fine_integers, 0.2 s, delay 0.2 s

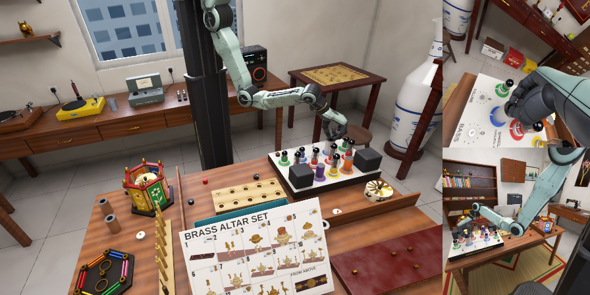R 632 234 155, 0 0 -100, 68 73 0, 4, tips 20 47 147, 30 70 149, 8 69 148, -13 48 76. Base. Camera 1174 -711 818, -71 42 -56, 56 82 -10
63172,23448,15467,11457,29235,-72,391,1987,4654,14669,2981,6964,14916,809,6945,14827,-1338,4837,7620,0,0,0

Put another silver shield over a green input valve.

62913,23170,15961,11448,29219,-1,1479,1987,3954,14869,3081,7264,15016,809,7345,15027,-1338,4837,8020,-3,-1,1
